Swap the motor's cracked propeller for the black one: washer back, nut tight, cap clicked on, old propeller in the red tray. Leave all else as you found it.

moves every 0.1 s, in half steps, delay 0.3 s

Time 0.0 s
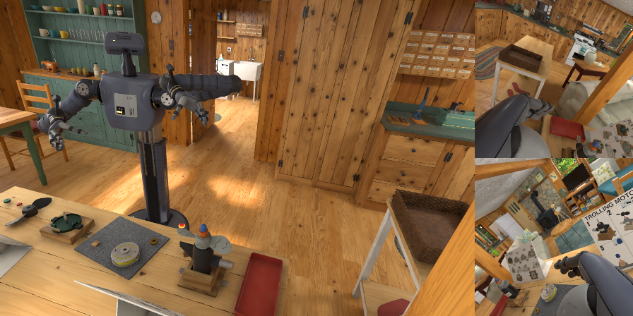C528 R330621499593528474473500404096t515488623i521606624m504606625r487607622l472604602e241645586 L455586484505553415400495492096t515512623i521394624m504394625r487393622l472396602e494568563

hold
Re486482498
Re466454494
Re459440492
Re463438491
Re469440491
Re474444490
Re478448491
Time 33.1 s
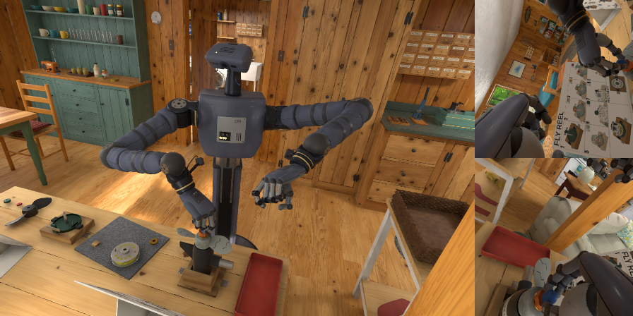C528 R478646403500600500585500447011t515531624i524558625m505557625r490540563l479540556e392616456 L526611384491585448593526527025t516481606i516426607m507457574r490460566l478461560e607564471

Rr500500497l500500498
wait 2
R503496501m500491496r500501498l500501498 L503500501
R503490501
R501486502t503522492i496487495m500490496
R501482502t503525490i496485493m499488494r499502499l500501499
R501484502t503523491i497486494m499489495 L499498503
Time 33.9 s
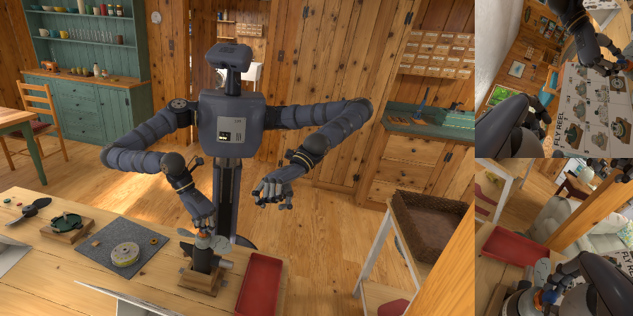C528 R478646403500600500585500447011t515531624i525557625m506557625r491540557l479541552e392616455 L526611384491585448593526527025t516481606i516426607m507457574r490460566l478461560e607564471

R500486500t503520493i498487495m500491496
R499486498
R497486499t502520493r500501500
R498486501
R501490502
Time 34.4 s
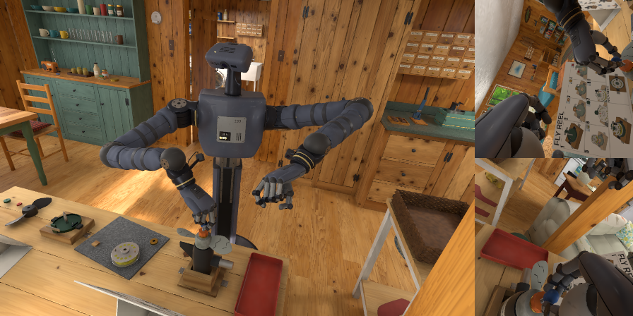C528 R479642403500600500585500447010t516532624i524557625m506557625r490542556l478542551e392614455 L526611384491585448593526527025t516481606i516426607m507457574r490460566l478461560e607564471

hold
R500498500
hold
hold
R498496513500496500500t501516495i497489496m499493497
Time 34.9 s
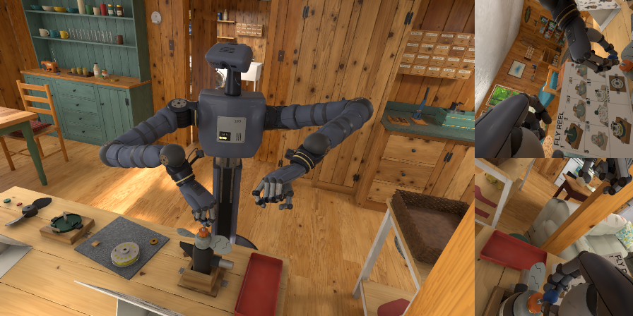C528 R479639403500600500585500447011t516532624i524557625m507557625r490543556l478542551e392613454 L526611384491585448593526527025t516481606i516426607m507457574r490460566l478461560e607564471

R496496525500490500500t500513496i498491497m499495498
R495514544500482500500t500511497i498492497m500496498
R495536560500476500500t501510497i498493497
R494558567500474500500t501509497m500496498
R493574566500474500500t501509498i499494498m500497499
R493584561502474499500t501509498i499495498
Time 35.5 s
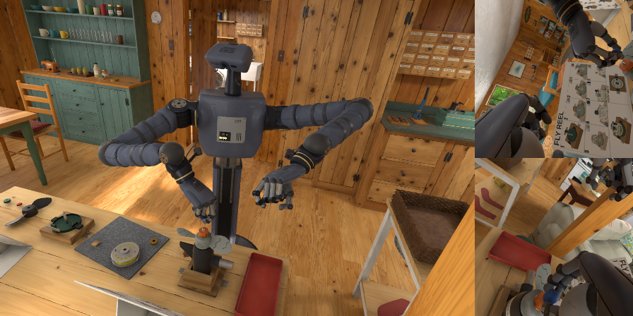C528 R478641410500600500590500456012t515531624i524557625m506558625r490543556l478542551e388615458 L526611384491585448593526527025t516481606i516426607m507457574r490460566l478461560e607564471

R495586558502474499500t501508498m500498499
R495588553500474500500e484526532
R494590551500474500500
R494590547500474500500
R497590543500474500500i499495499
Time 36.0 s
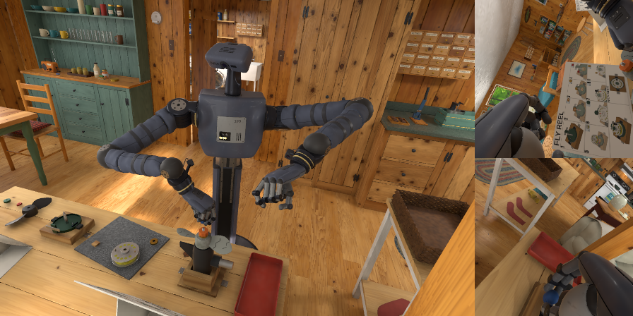C528 R476663428500600500598500480012t515530624i524557625m506558625r490543556l478542551e382624468 L526611384491585448593526527025t516481606i516426607m507457574r490460566l478461560e607564471

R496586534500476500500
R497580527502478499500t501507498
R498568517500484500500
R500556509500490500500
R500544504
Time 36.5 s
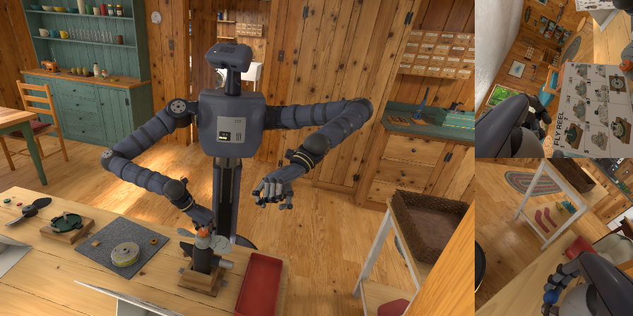C528 R475687439500600500600500504012t515530624i524558626m506558625r490543556l478542551e382633474 L526611384491585448593526527025t516481606i516426607m507457574r490460566l478461560e607564471

R500534500
R500524500
R500514500
hold
hold
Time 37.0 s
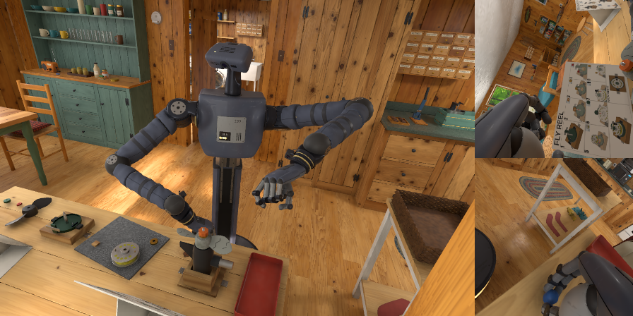C528 R475701441500600501599500511013t515530624i524557626m506558625r490543556l478542551e385637475 L526611384491585448593526527025t516481606i516426607m507457574r490460566l478461560e607564471

Rt501506499i499496499m500498500
Rt500502500i500499500m500499500
Rt500499500i500501500m500501500
Rt500498500i500502500m500502500
Rt500497500i500504500m500504500
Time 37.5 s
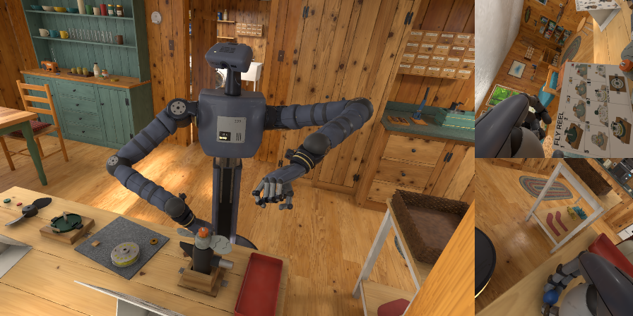C528 R475702441500600500599500511013t515530624i524557626m506558625r490543556l478542551e385637475 L526611384491585448593526527025t516481606i516426607m507457574r490460566l478461560e607564471

Rt500496500i500505500m500505500
Rt500489500i501518500m500514500r500498503l500498504
Rt501488500i500520499m500515500r500497504l500499503
Rt501493500i500517499r500498506l501498505
Ri499506500l501499503
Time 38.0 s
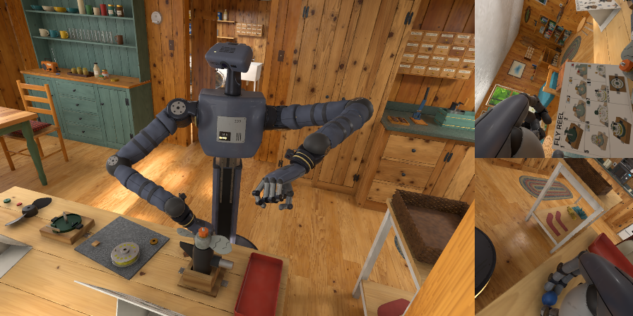C528 R475702441500600500599500510023t514525624i524562626m506563625r490543556l478542551e385637475 L526611384491585448593526527025t516481606i516426607m507457574r490460566l478461560e607564471

Ri500499500
Ri500496500r500500502l500500502
Ri500497500r500500502
R500490500r500500502l500500502
R500474500500502500500r500500502l500500502
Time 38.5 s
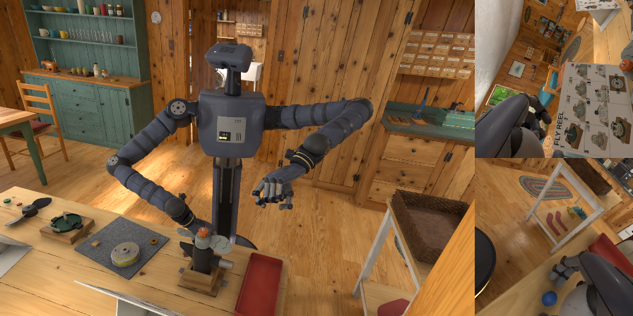C528 R475702441500600500599500510047t515516624i524579625m506577625r490540563l479539556e385637475 L526611384491585448593526527025t516481606i516426607m507457574r490460566l478461560e607564471

R499454498500510500500
R500440496500520500500
R502436492500528500500
R502434487500534500500e483474498
R502434483500536500500l501500500
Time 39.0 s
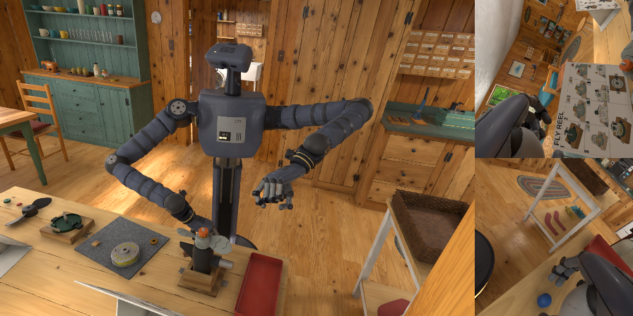C528 R474694440500600500600500505046t515516624i524577625m506577625r490540566l478539559e382634475 L526611384491585448593526527025t516481606i516426607m507457574r490460566l478461560e607564471

R502436478500536500500
R502436476500536500500
R501436474500536500500
R502436471500538500500
R504438470500538500500
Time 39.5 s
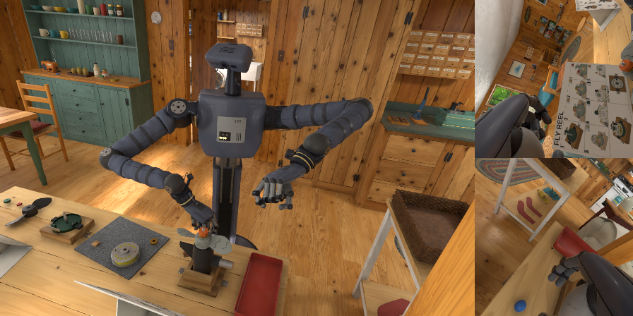C528 R475676436500600500596500472046t515516624i524577625m506577625r490540566l479539559e379629474 L526611384491585448593526527025t516481606i516426607m507457574r490460566l478461560e607564471

R505440468500536500500
R505440468500536500500
R504440466500536500500
R505442463501536502500
R505444460501536502500
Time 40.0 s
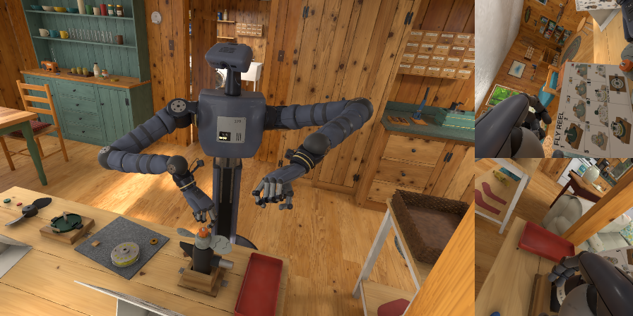C528 R476659427500600500580499440046t515516624i524577625m506577625r490540566l479539559e383625468 L526611384491585448593526527025t516481606i516426607m507457574r490460566l478461560e607564471

R504446459500536500500
R504448454500536500500
R503452452500538500500
R505468451500536500500
R505486451498536501500
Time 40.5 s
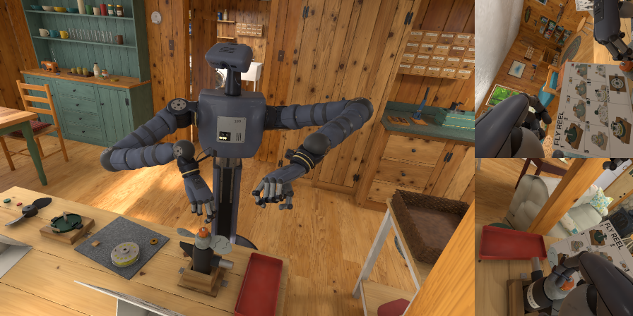C528 R477643416500600500555500416046t515516624i524577625m506577625r490540566l479539559e391621458 L526611384491585448593526527025t516481606i516426607m507457574r490460566l478461560e607564471

R504516461498532501500e527498483
R502540476498526501500
R500550488500516500500
R501548497500506500500
R500538500
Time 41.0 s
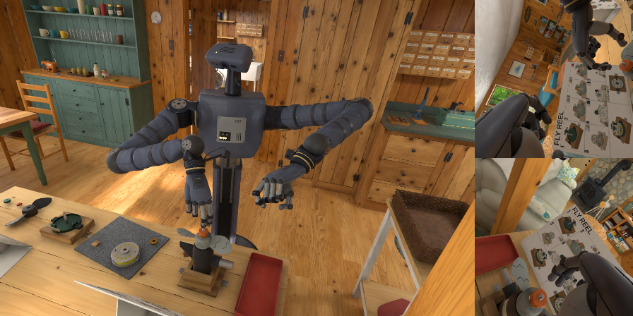C528 R478640404500600500524500403046t515516624i524577625m506577625r490540566l479539559e400620452 L526611384491585448593526527025t516481606i516426607m507457574r490460566l478461560e607564471

R500524500
hold
hold
hold
Rt500505500i500495500m500495500
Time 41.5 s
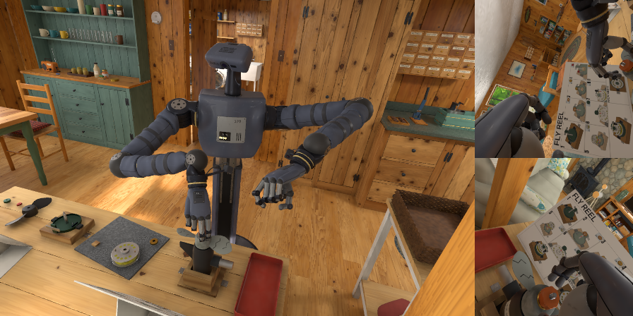C528 R478650403500600500520500402046t515516624i524577625m506577625r490540566l479539559e400624454 L526611384491585448593526527025t516481606i516426607m507457574r490460566l478461560e607564471

hold
Ri500495500m500495500
Rt500504500i500495500m500495500
Ri500496500m500495500
Rt500504500i500495500m500495500
Rt500504500i500495500m500495500
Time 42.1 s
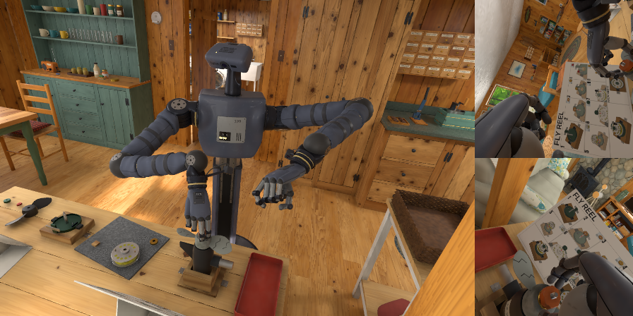C528 R478650403500600500520500402036t515521624i524572625m506572625r490540566l479539559e400624454 L526611384491585448593526527025t516481606i516426607m507457574r490460566l478461560e607564471

Rt500504500i500495500m500495500
Rt500501500i500499500m500499499
Rt500511497i499495498m500494497r500500499l500500499
Rt502523493i498490497m499489495r500500497l500500497
Rt502530489i498486495m499486494
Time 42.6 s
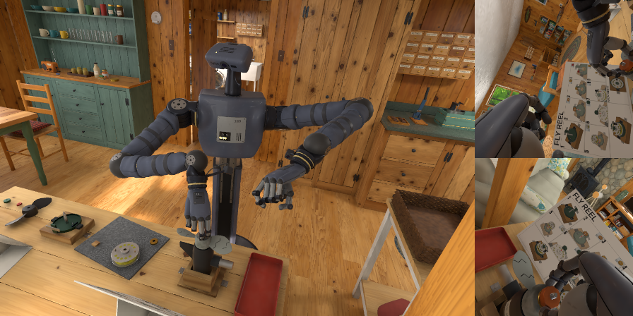C528 R478650403500600500520500402026t516525624i524566625m506566625r490540566l479539559e400624454 L526611384491585448593526527025t516481606i516426607m507457574r490460566l478461560e607564471

R500500500500476500500t502525492i499488496m499487495r500500497l501500497
R500500500500434500500t501520494i499490497m500489496r500500497
R498500501500408500500t500523493i499489497m500489496l501501498
R501500502500402500500t497526491i498487496m501488495r500500497l500500498e466472512
R504500503501404497500t496527490i498484495m501488495l500500498
R505498504501406497500t493527490r500501497l500500498
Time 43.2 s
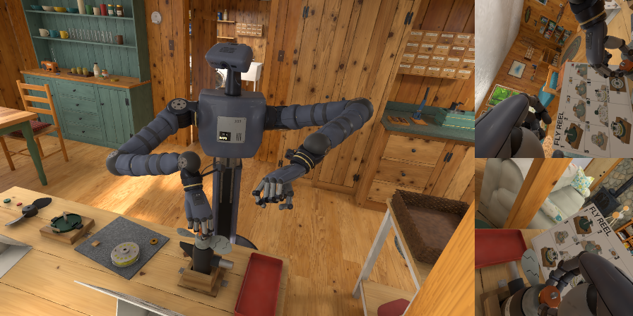C528 R478650403499600500558500418023t520527624i524566625m505563625r490540561l479540555e394622457 L526611384491585448593526527025t516481606i516426607m507457574r490460566l478461560e607564471

R505498504500406500500m500490496l500501498
R503500505500400500500t494527490m500488495
R501500502500394500500t499527490r500501499l500501499
R500500500500392500500
R500500500500398500500e576470455
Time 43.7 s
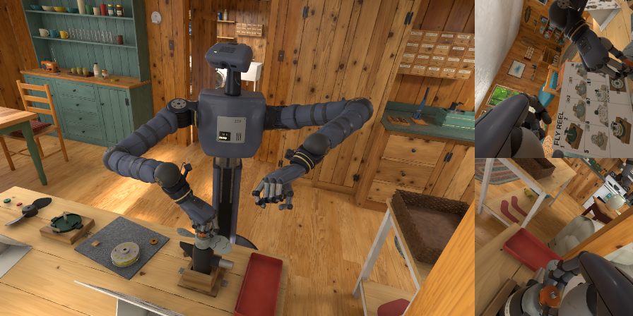C528 R478650403500600500600500496022t514527624i525565625m506565625r490541557l479541552e397618453 L526611384491585448593526527025t516481606i516426607m507457574r490460566l478461560e607564471

R500498500500434500500t502527490m500486494r499501499l500501499
R500498500500476500500
hold
hold
R501500502
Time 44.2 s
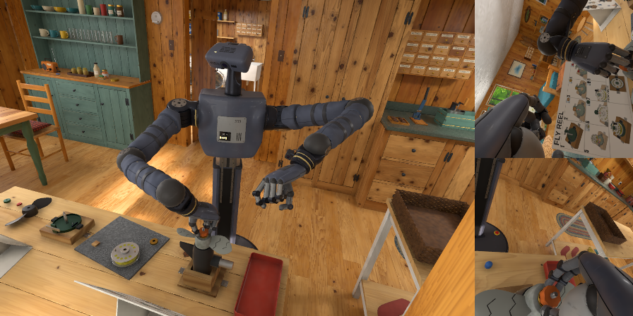C528 R478650403501600500579499562023t514527624i525564625m506565625r490542556l478542551e412614444 L526611384491585448593526527025t516481606i516426607m507457574r490460566l478461560e607564471

hold
Rt501516496i498492498m500492497
Rt500502500i500499500m500499500
Rt500499500i500501500m500501500
Rt500498500i500503500m500503500
R498500501t500498500i500504500m500504500
Rt500495500i500507500m500507500r500499502l500499501
Rt501487500i499514500m500514500r500499504l500498504
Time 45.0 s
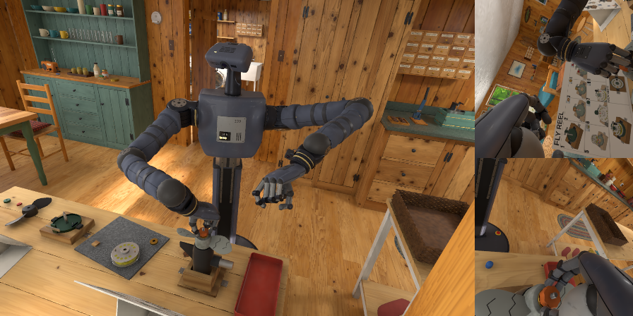C528 R479650404500600500579500561026t514524624i525566625m506566625r490542556l478542551e412614444 L526611384491585448593526527025t516481606i516426607m507457574r490460566l478461560e607564471

Rt501480500i499521500m500520500l501497504
Rt501480500i499520500m500520500r500499506l501499505
hold
Rr500499505l500500503
Rt500499500r500500502
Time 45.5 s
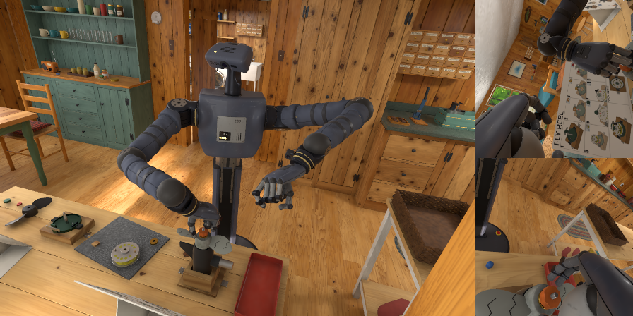C528 R478650404500600500579500561063t515508625i525586626m506585626r490541560l478539554e412614444 L526611384491585448593526527025t516481606i516426607m507457574r490460566l478461560e607564471

R500500500500518500500r500500502l500500502
R500500500500556500500
R498500501500584500500l501500501e430512535
R498498501500592500500
R498498501500594500500
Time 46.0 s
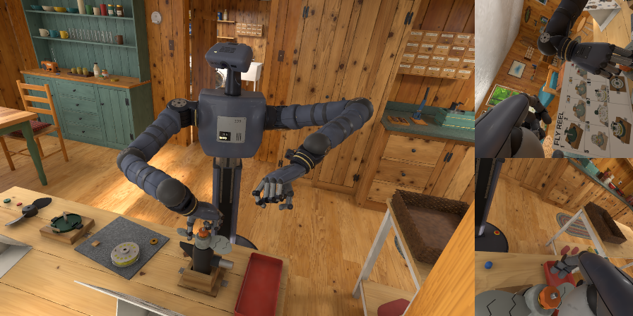C528 R479650403500600500586500552080t515499625i524594626m506594626r490540566l478539559e407615447 L526611384491585448593526527025t516481606i516426607m507457574r490460566l478461560e607564471

R501498502499594498500
R496500505499574498500
R479500512499538498500
R467500514
R467500514
